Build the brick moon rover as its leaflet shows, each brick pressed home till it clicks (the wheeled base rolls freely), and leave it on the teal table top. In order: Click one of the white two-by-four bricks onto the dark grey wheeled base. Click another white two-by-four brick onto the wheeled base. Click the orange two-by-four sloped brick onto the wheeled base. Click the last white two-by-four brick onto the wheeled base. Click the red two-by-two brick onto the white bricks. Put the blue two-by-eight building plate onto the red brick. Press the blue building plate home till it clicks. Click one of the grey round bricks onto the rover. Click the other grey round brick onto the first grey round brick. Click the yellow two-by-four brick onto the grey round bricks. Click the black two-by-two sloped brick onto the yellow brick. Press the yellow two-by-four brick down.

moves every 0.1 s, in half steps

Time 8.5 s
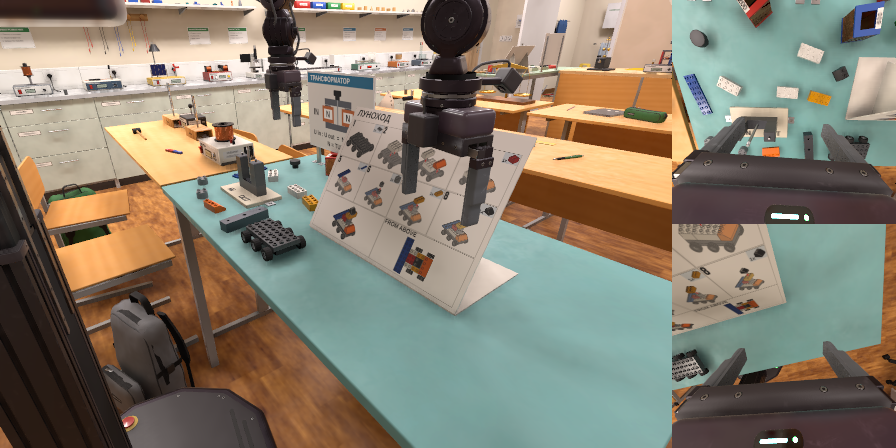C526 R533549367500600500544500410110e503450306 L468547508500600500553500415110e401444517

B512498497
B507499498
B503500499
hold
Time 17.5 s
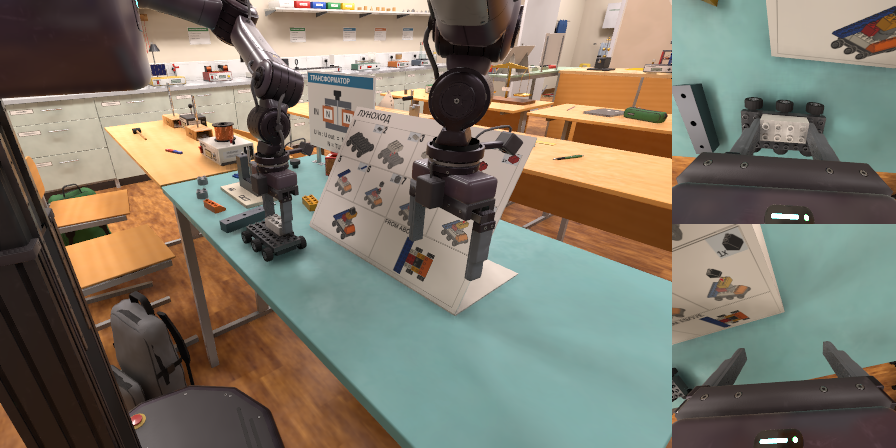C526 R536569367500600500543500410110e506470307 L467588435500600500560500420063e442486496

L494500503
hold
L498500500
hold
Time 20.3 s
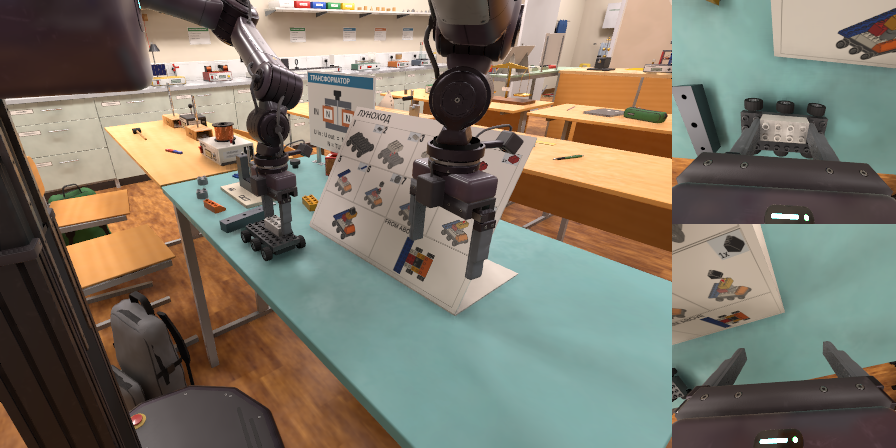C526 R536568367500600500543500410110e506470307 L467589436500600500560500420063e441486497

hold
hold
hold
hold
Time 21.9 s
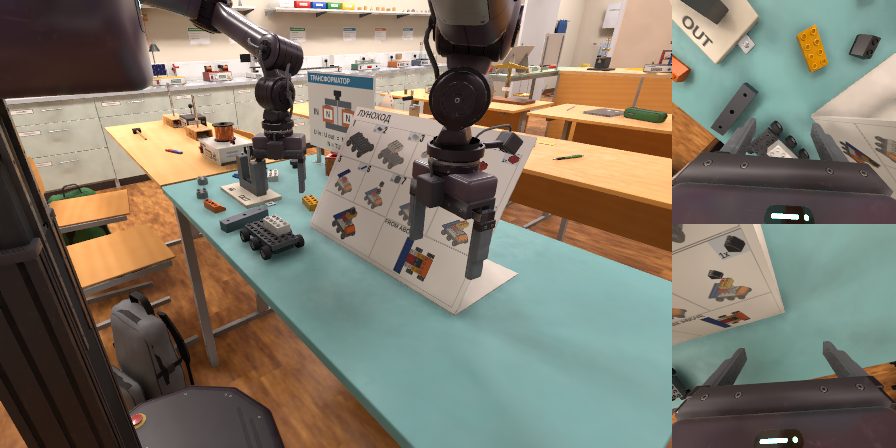C526 R536568367500600500543500410110e506470307 L468577462500600500600500492079e422479512

L516502577500422500500
L526502574500422500500
L536502571500422500500
L543502568500424500500e508500497
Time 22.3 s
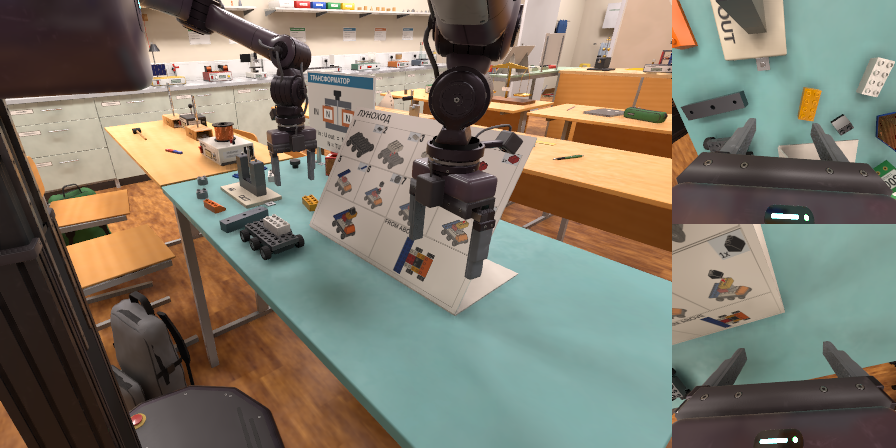C526 R536568367500600500543500410110e506470307 L474578479500600500586500551079e416479514

L547502567500424500500
L551500565502422500500
L549502563502422500500
L549502563500422498500
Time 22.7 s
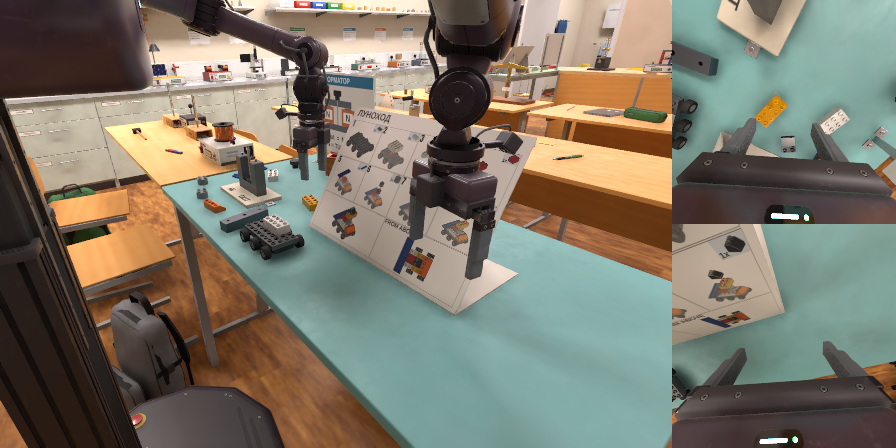C526 R536568367500600500543500410110e506470307 L486578494500600500542500591079e420481512

L549502565500422498500
L551502565502424500500
L546510557502430500500
L539518548500440500500
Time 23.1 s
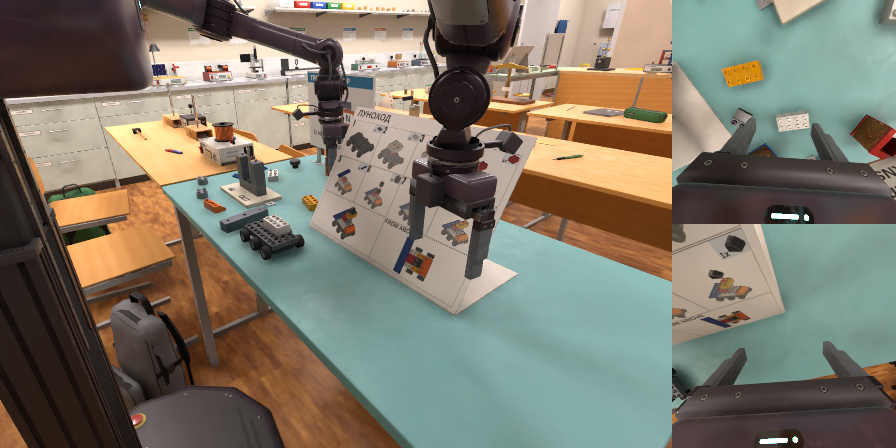C526 R536568367500600500543500410110e506470307 L496579506500600500491500600079e428484507

L522528532500462500500
L505532512502486498500
L498520502502496498500
hold
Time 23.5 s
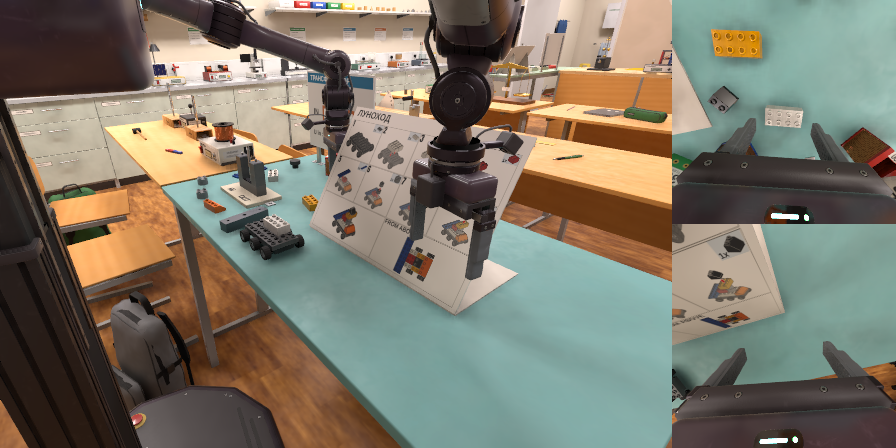C526 R536568367500600500543500410110e506470306 L501586512500600500467500594079e433488503

hold
hold
hold
hold
hold
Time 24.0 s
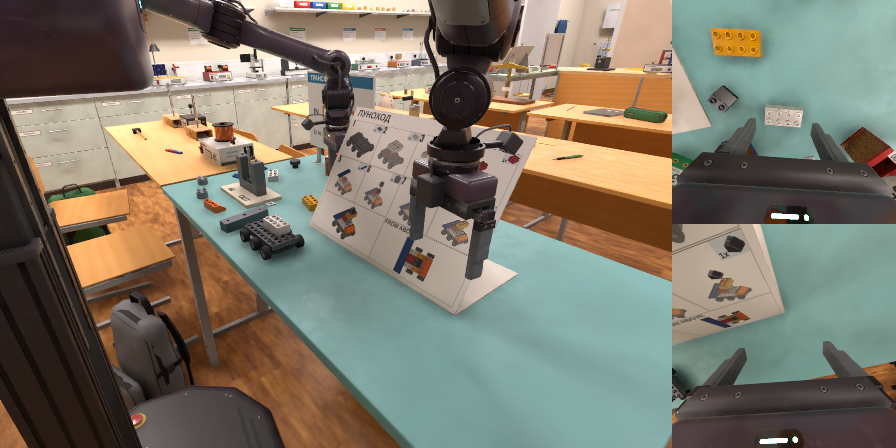C526 R536568367500600500543500410110e506470306 L501586512500600500467500594079e433487503

L496498498e512494495
hold
hold
hold
hold
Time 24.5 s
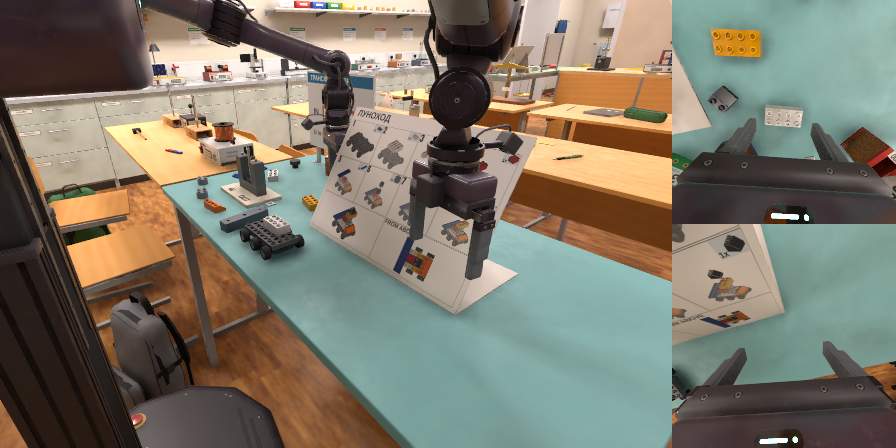C526 R536568367500600500543500410110e506470307 L501586512500600500467500594079e433486503

L498508498
L498520498
L498532498
L498538498
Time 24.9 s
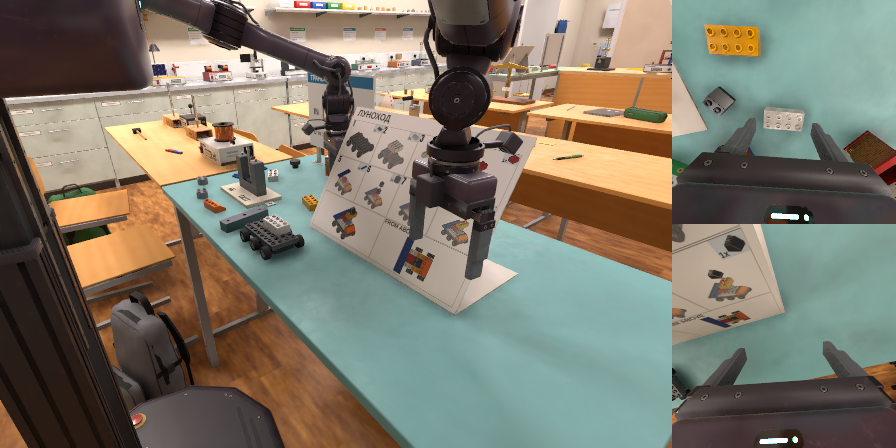C526 R536568367500600500543500410110e506470307 L501590512500600500467500594079e434489502

L496534498
L498524498500500500460
L496512500500500500460
L496502498502500500460
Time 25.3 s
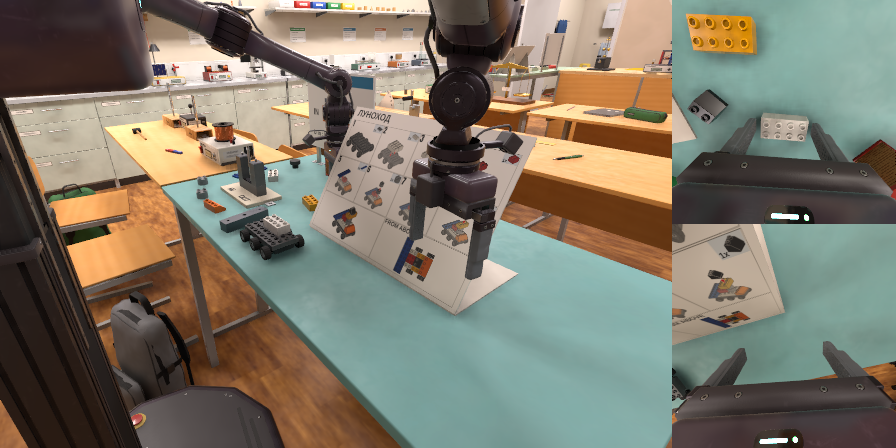C526 R536568367500600500543500410110e506470307 L501596512500600500467500594079e436492499

hold
hold
L498498500500500500460
L498498500500502500490
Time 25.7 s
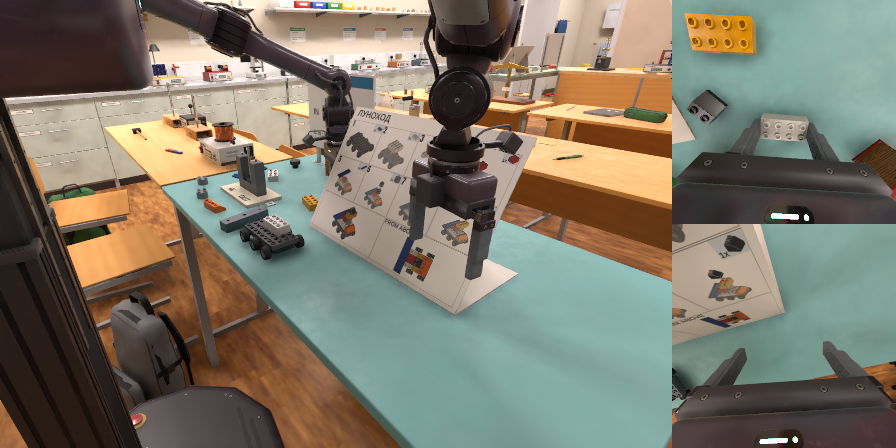C526 R536568367500600500543500410110e506470307 L501596512500600500467500594063e436492499

L496498498500502500490
L496496498500500498490
L496482498
L494464497498504500500
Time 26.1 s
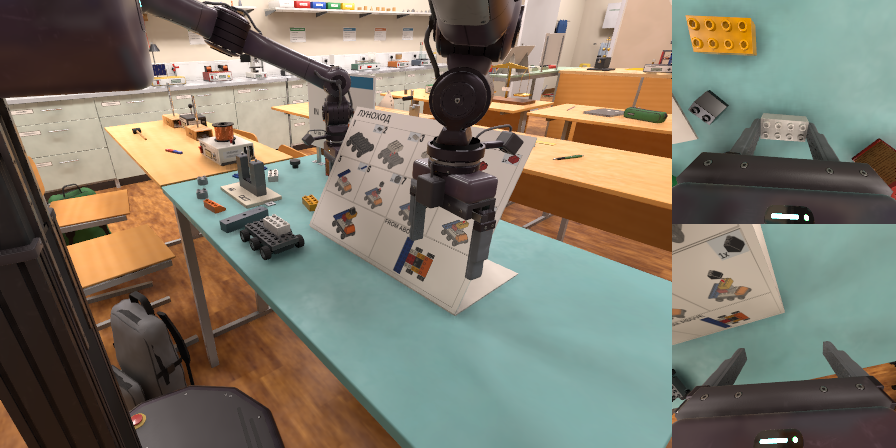C526 R536568367500600500543500410110e506470307 L501596512500600500467500595063e435491500

L482454482498522500500
L466456461500544500500
L454466445500560500500
L451480433500570502500e470478523
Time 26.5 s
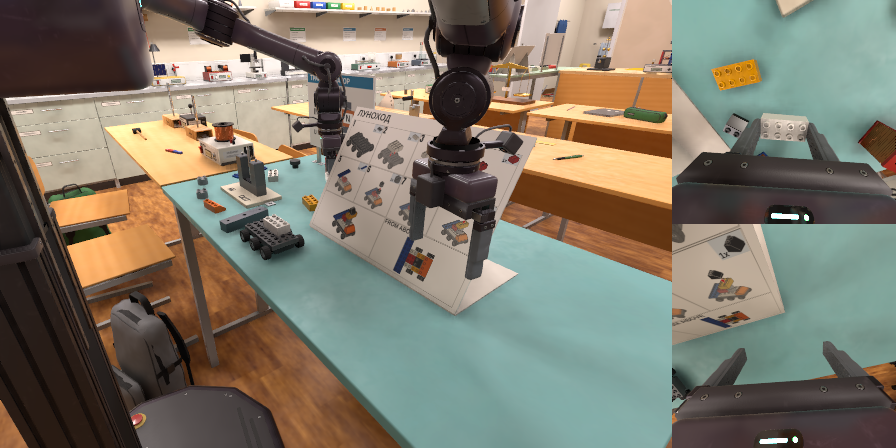C526 R536568367500600500543500410110e506470306 L495586504501600500497500600063e426486508

L454486428500576502500e480478516
L458486426498576500500
L462486424498576500500
L462486424500576502500
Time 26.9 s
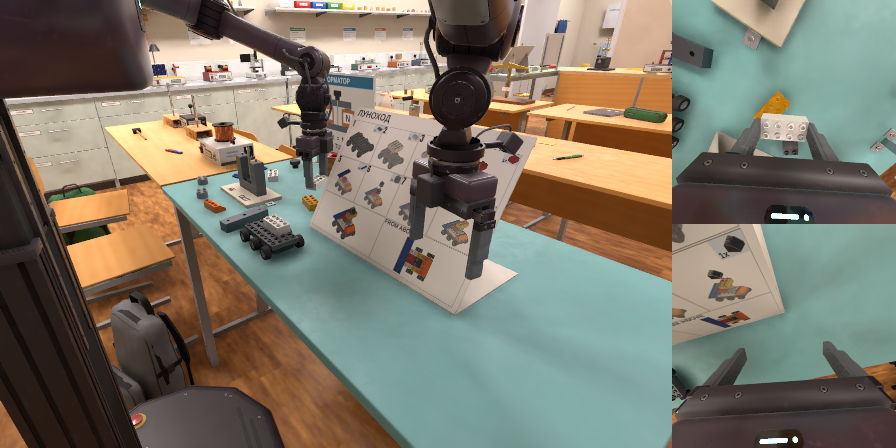C526 R536568367500600500543500410110e506470307 L486583490501600500547500588063e422482511

L462486424500576502500
L465486421500576500500
L463486421500574500500e517488494
L463486421500574500500e523488491
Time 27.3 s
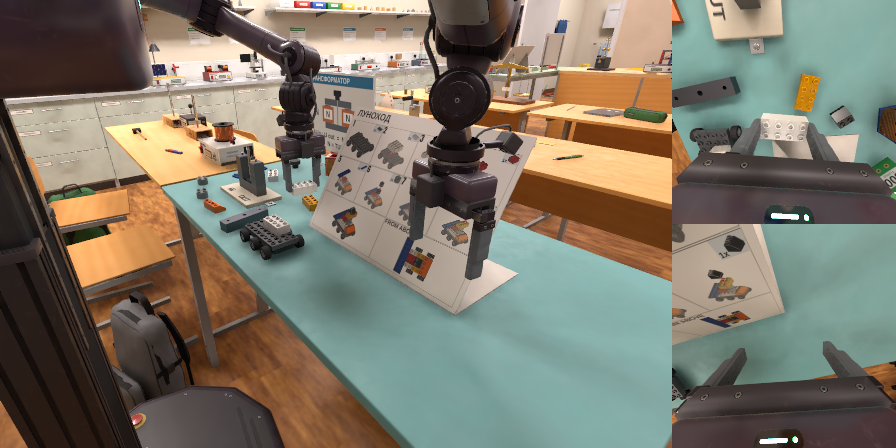C526 R536568367500600500543500410110e506470307 L477580470500600500592500540063e424480511

L466486423500576500500e527494487
L464488423500576500500e531494485
L463486421498576500500
L463486421498576502500
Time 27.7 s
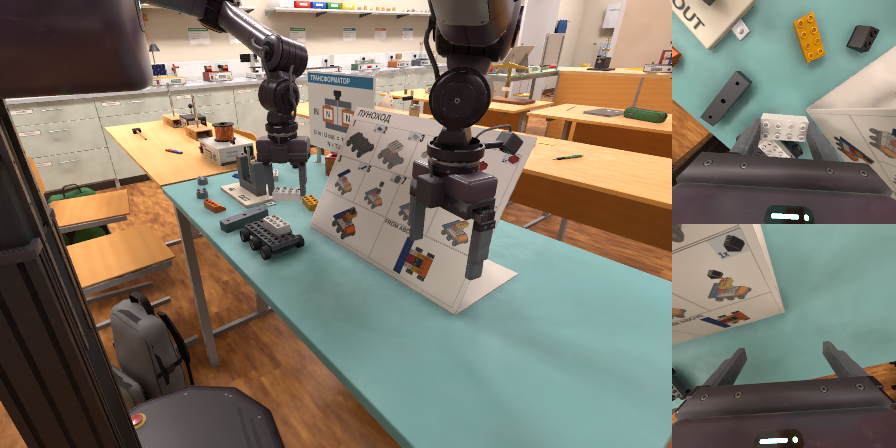C526 R536568367500600500543500410110e506470307 L470577453500600500598500481063e430478508

L464486423500574500500
L464488423500574500500
L466496429500568500500
L472506441500558500500
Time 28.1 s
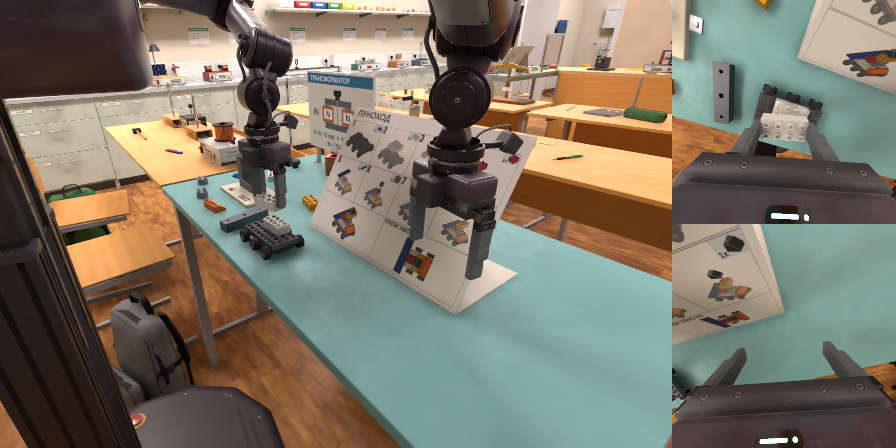C526 R536568367500600500543500410110e506470307 L462575436500600500573500431063e440479500

L482522464500536500500e527510473
L491530487500514500500
L496520498
hold
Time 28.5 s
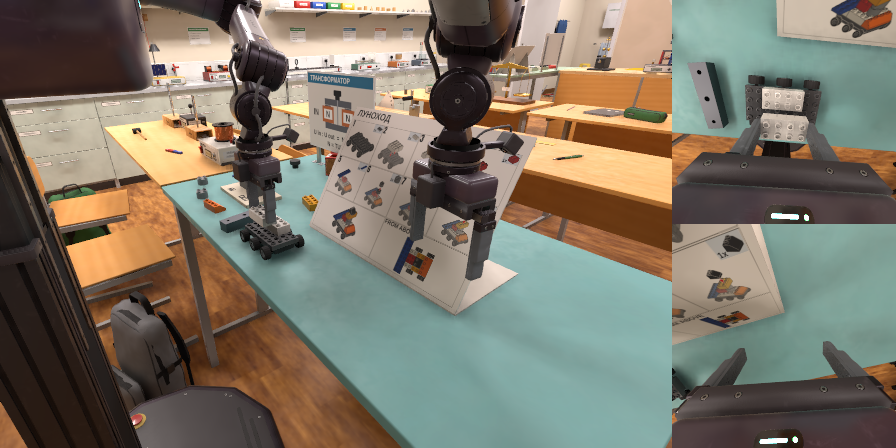C526 R536568367500600500543500410110e506470307 L460580431500600500560500420063e444481496

hold
hold
L496510502
L493524507
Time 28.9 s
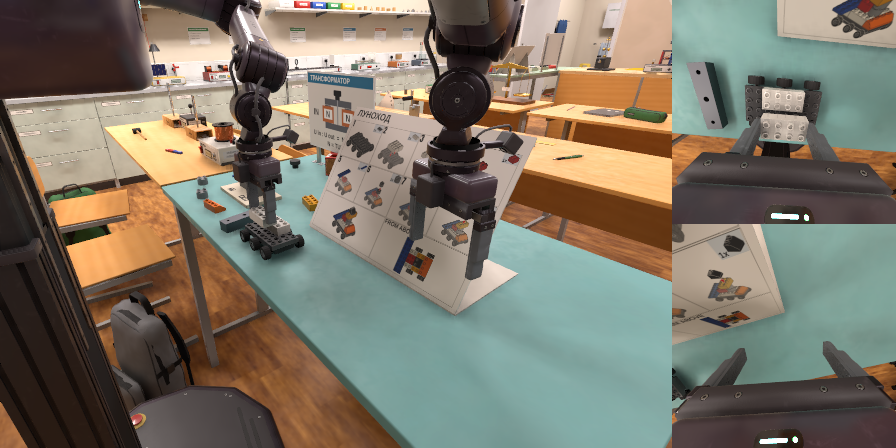C526 R536568367500600500543500410110e506470307 L460581431500600500560500420063e444482496

L495530507
L496526504
L498516500
hold
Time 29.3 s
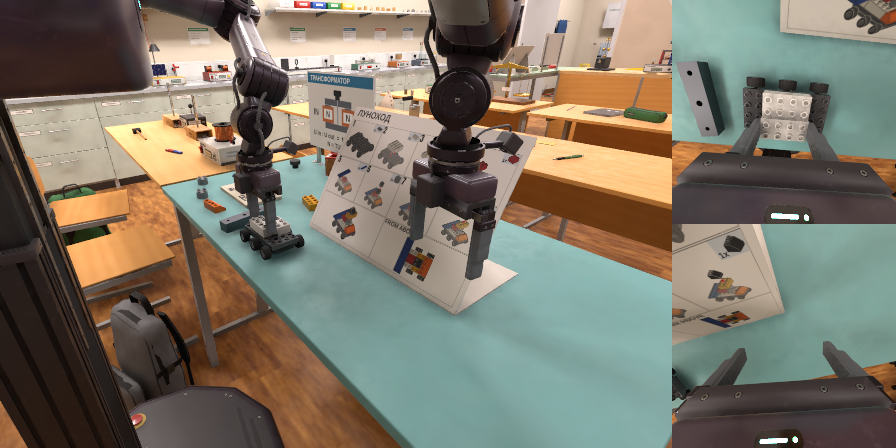C526 R536568367500600500543500410110e506470307 L459587432500600500560500420063e443485496

hold
hold
L498502502
L498506502
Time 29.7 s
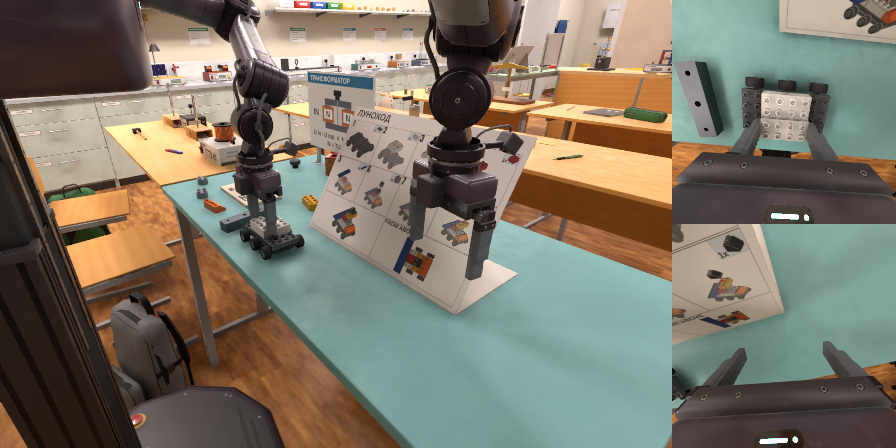C526 R536568367500600500543500410110e506470307 L459587432500600500560500420063e443485496

L496510500
L496512500
L496516502
L496520502
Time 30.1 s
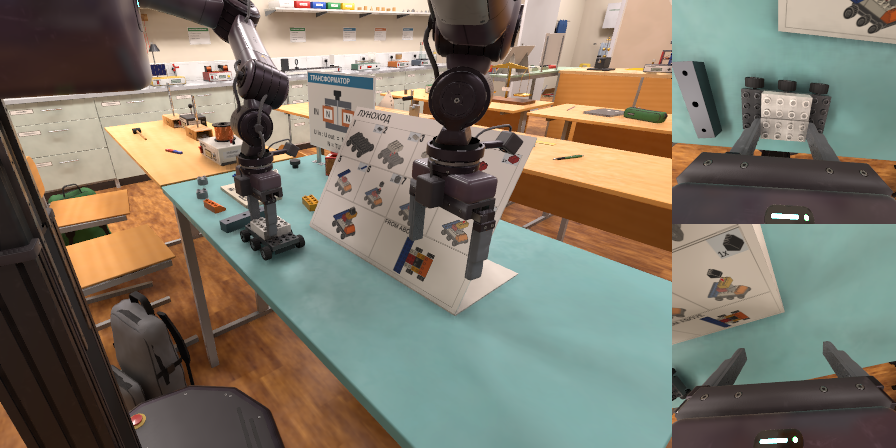C526 R536568367500600500543500410110e506470307 L460588431500600500560500420063e443486496

L494524503
L494524503
L494524505
L494520505
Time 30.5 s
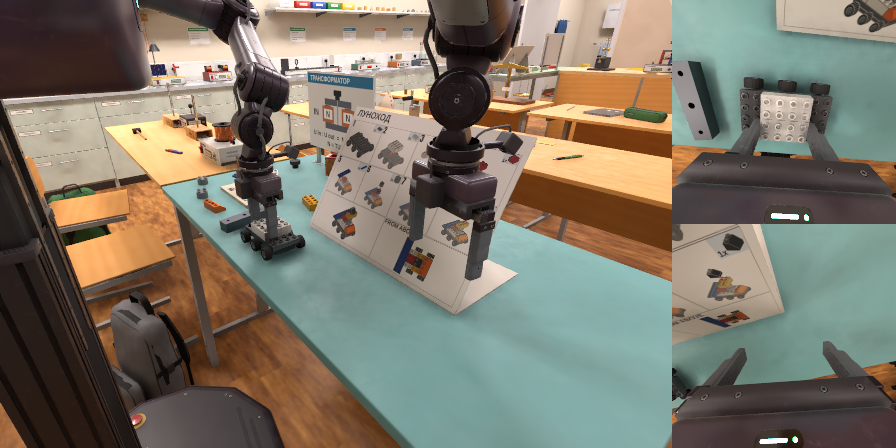C526 R536568367500600500543500410110e506470307 L460589431501600500560500420063e443486496

L492508505
L494496505
L494494503
L496494500
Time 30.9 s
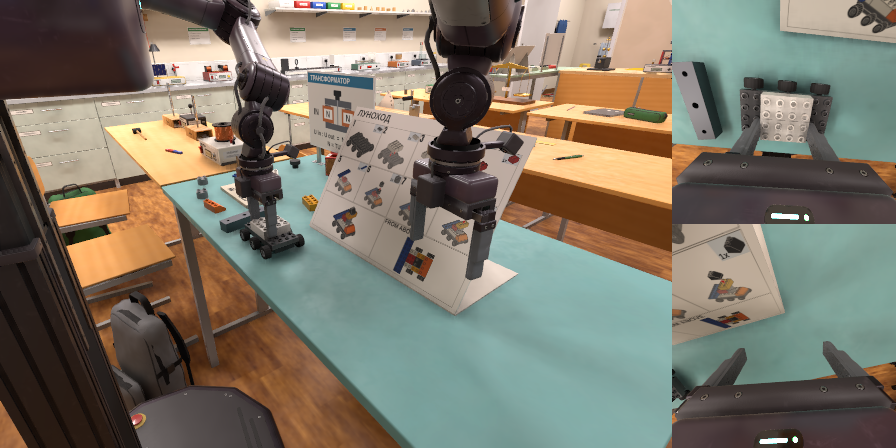C526 R536568367500600500543500410110e506470307 L459589432500600500560500420063e442486496

hold
hold
hold
hold
L498498500500500500513
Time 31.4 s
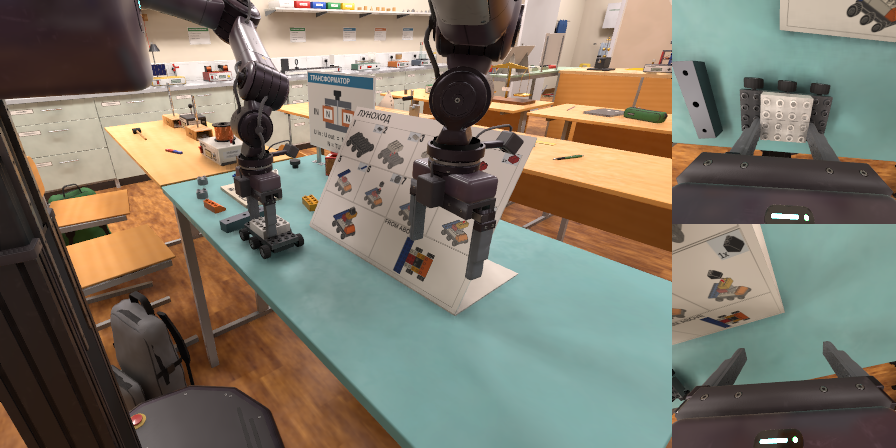C526 R536568367500600500543500410110e506470307 L459588432500600500560500420063e442486496

L498498500
hold
hold
hold
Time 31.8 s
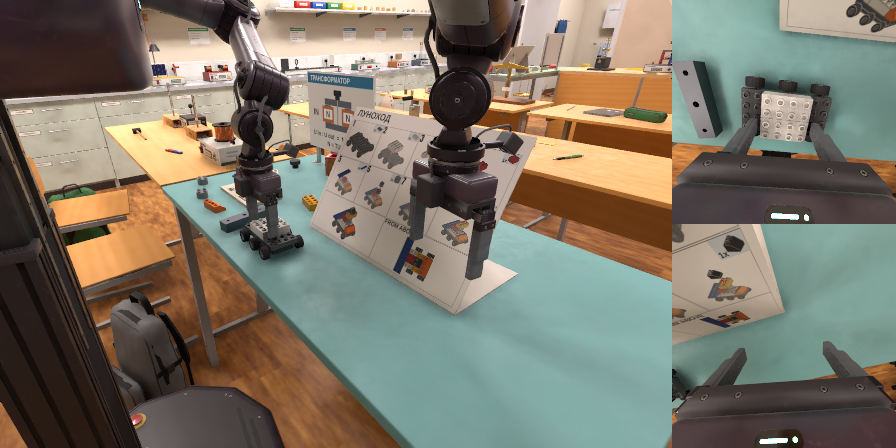C526 R536568367500600500543500410110e506470307 L459588432500600500560500420076e443486496

hold
L498490500
L498472500
L493454507500492498500
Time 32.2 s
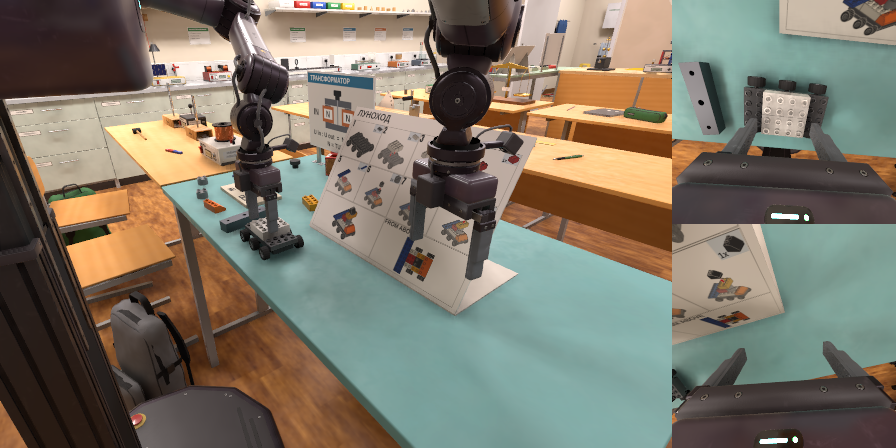C526 R536568367500600500543500410110e506470307 L459584432500600500561500420076e443484496

L486440516500476500503e485468526
L477448527500454500500e473472533
L468476540500434500500e456490539
L461498546500424500500e442506542
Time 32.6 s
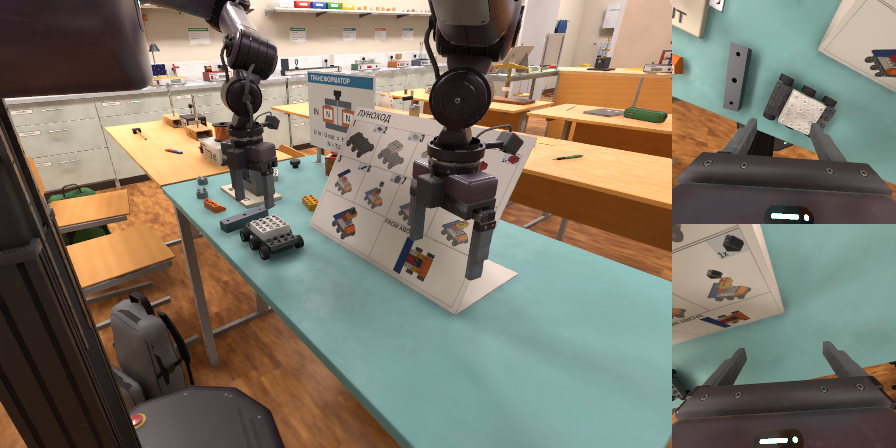C526 R536568367500600500543500410110e506470307 L455575437500600500583500444076e436480503

L459504547500420500500e440506539
L461504546500420500500e438502537
L463504546500420500500e433502533
L461504544500420500500e429500532
